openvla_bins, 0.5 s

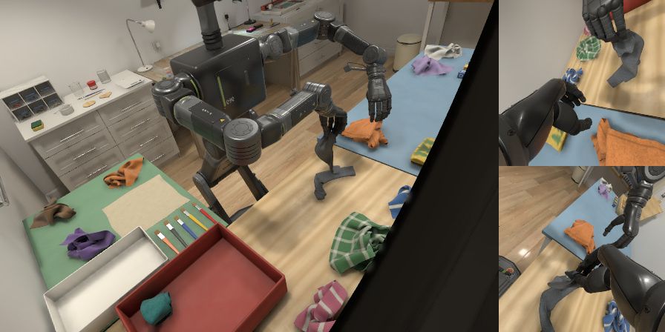R 293 -124 1059, 13 79 60, 70 -50 51, 0, tips 16 43 123, 21 57 126, 4 54 124, -13 51 122, -27 53 109. L 479 -196 1121, 16 80 58, 13 -60 79, 36, tips 15 -22 125, 21 -72 125, 4 -72 126, -13 -73 122, -28 -74 109. Base. Camera 1619, -17 -75 -64

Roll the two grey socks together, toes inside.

120 171 127 122 113 119 0 128 128 128 128 128 128 128 128 128 128 128 128 128 128 128 128 128 128 128 128 128 96 128 128 128 128 128 128 128 128 128 128 128 128 128 128 128 128 128 128
